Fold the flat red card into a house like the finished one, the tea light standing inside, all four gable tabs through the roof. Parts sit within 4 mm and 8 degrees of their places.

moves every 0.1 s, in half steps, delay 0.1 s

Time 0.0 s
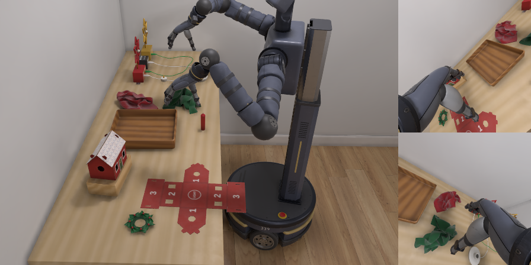C535 R480674673500600500403500523096t515488623i521606624m504606625r487607622l472604602e529643743 L486684564500600500597500477096t515512623i521394624m504394625r487393622l472396602e559688526

hold
Lm500502500
Li498500500m500519499r500511501l500502501
Li496500500m500544485r500542494l502524507
Li495500500m502554462r502563467l506554496
Lm502540457r503550448l507560468
Li498500500m502517470l505537455
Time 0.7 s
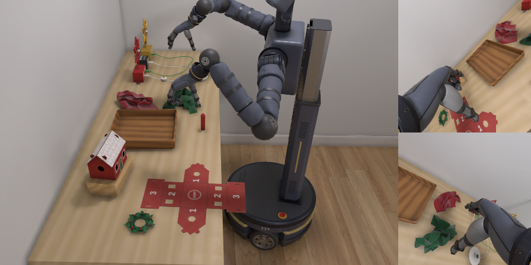C535 R480674673500600500403500523096t515488623i521606624m504606625r487607622l472604602e529643743 L486684564500600500597500477076t515512623i517395624m505448598r489451601l476439605e559688526

Ll501510465
Lm500501494l500500486
Lm500500495r500499495l500499494
Le496506502
Lr500500498e486516508
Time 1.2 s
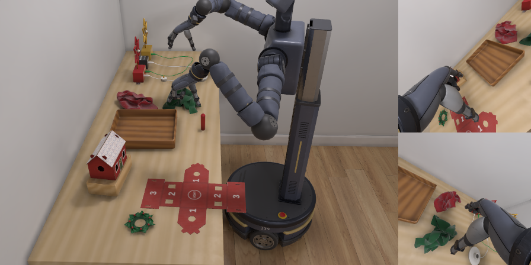C535 R480674673500600500403500523096t515488623i521606624m504606625r487607622l472604602e529643743 L486684564500600500597500477072t515512623i515394624m506457575r490460568l479461561e559688526

Lr500500499e482524510
Le474526514
Le473528516
Le473528516
Le471528519
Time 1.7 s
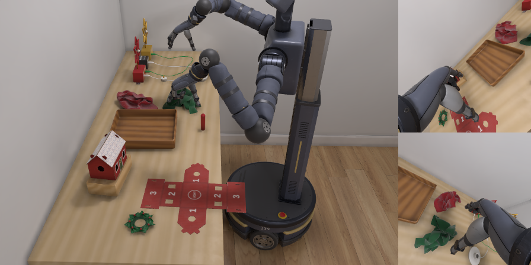C535 R480674673500600500403500523096t515488623i521606624m504606625r487607622l472604602e529643743 L486684564500600500597500477072t515512623i515394624m506457574r490460566l479461560e554694529

Le469530523
Le465528525
hold
hold
hold
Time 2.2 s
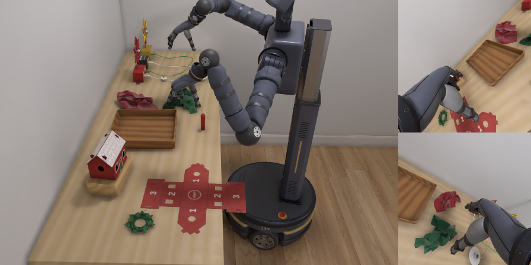C535 R480674673500600500403500523096t515488623i521606624m504606625r487607622l472604602e529643743 L486685565500600500597500476072t515512623i515394624m506457574r490460566l479461560e547701534

hold
hold
R502502497497500498500
R505508492492500495500
R510512488488500492500e501502506
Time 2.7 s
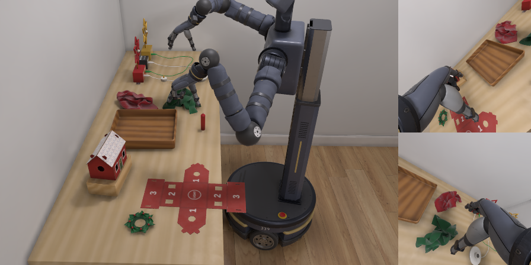C535 R480674673501600498403502523096t515488623i521606624m504606625r487607622l472604602e529643743 L486685564500600500597500476072t515512623i515394624m506457574r490460566l479461560e547701534

R512514484483498489500e504500509
R517516477478498486500e504502509
R520518472474500481500e502506511
R526518467469502478500e502508511
R529514462464504475500e503510514
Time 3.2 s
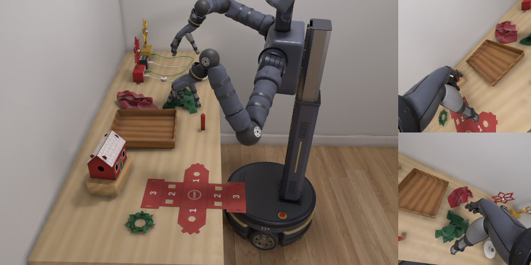C535 R485678666514597480404519521096t515488623i521606624m504606625r487607622l472604602e529644745 L486684564500600500597500476072t515512623i515394624m506457574r490460566l479461560e547701534

R534510458460506470500e504512517
R538504455456508465500e504512517
R540496452451512462500e504514519
R538484451447516457500e506514520
R536472452445520453500e506516520
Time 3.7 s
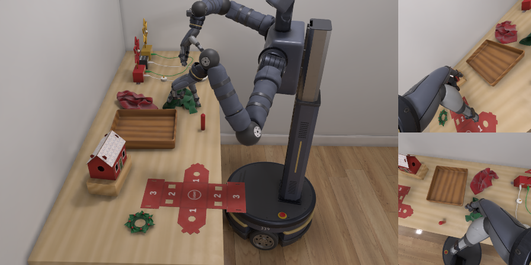C535 R496679652538573442417554514096t515488623i521606624m504606625r487607622l472604602e530647749 L486684564500600500597500476072t515512623i515394624m506457574r490460566l479461560e547701534

R531460456443524447500e506518520
R521446459439528442500e508518524
R510434466438532437500e510518525
R493426477439534433500e510520525
R476422489439538428500e509520523
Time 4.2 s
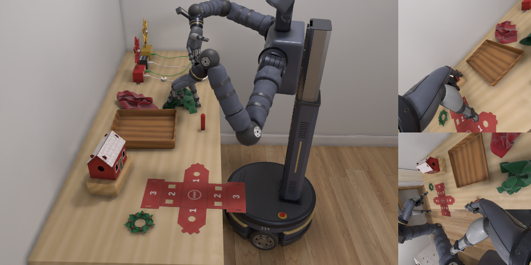C535 R501663640540509409457590490096t515488623i521606624m504606625r487607622l472604602e532651755 L486685564500600500597500476072t515512623i515394624m506457574r490460566l479461560e547701534

R457422504440542424500e513520527
R440426519441544417500e511524524
R423436536442544416500e513522525
R408452551443546411500e516518527
R399474566445546408500e516524527
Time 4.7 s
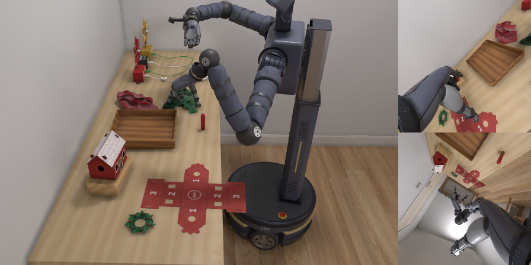C535 R484641644484448416512583446096t515488623i521606624m504606625r487607622l472604602e535657761 L486684564500600500597500476072t515512623i515394624m506457574r490460566l479461560e547701534

R393496579446546406500e515524524
R393518590446548406500e517524525
R400544598449548406500e517518522
R411568602450546407500
R423588605454546409500
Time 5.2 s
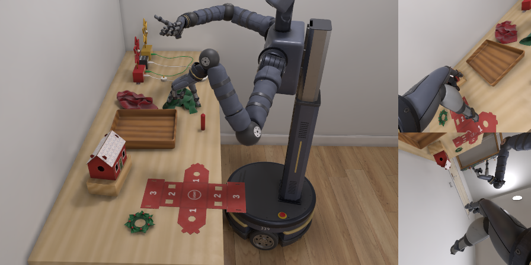C535 R453646669413466465528524407096t515488623i521606624m504606625r487607622l472604602e540662768 L486685564500600500597500476072t515512623i515394624m506457574r490460566l479461560e547701534

R439602611457546411500e519518522
R457612608459546415500
R476618605463544417500
R492616602467542422500e522514521
R508614595471540427500e523520519
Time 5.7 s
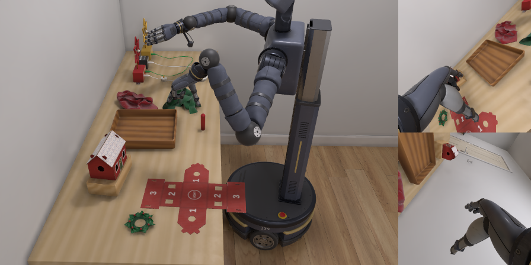C535 R440678699407538505486479403096t515488623i521606624m504606625r487607622l472604602e545666774 L486685565500600500597500476072t515512623i515394624m506457574r490460566l479461560e547701534

R523610586474538429500e520518520
R532598580475534435500e521512518
R541588569479530439500e521508518
R547578561482526443500e521510516
R549564550482522450500e517508513
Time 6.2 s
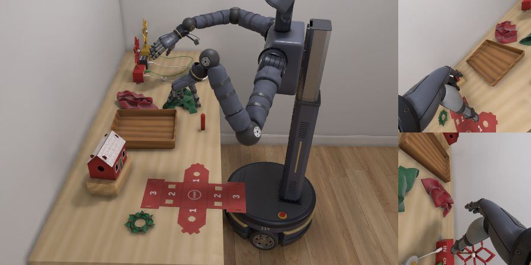C535 R450707721450585515444481420096t515488623i521606624m504606625r487607622l472604602e551670779 L486685565500600500597500476072t515512623i515394624m506457574r490460566l479461560e547701534

R549554543483518456500
R548546536485514460500
R544534528487512465500
R539526520488510471500
R531520515489508476500
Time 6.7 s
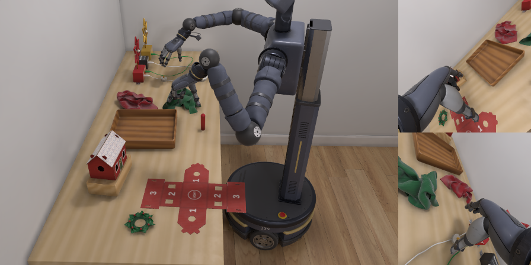C535 R464720731487599506428494431096t515488623i521606624m504606625r487607622l472604602e556673783 L486685565500600500597500476072t515512623i515394624m506457574r490460566l479461560e547701534

R524514511491506480500
R518508509494504487500
R511504505497502493500
R504502500499500497500
hold
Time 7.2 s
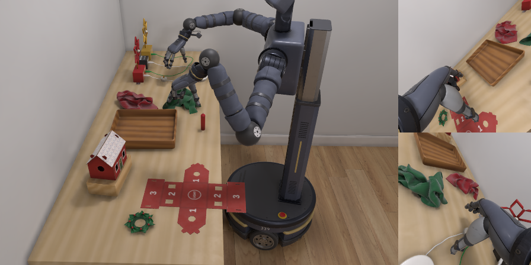C535 R470723733500600500425500434096t515488623i521606624m504606625r487607622l472604602e558674784 L486685564500600500597500476072t515512623i515394624m506457574r490460566l479461560e547701534

hold
hold
R474508519t500507501i500493501m500492500r500493500l500495503
R447518535t500512501i500488501m500488500r500488500l500491505
R436524540t500512501i500487501m500488500r500488500l500491504
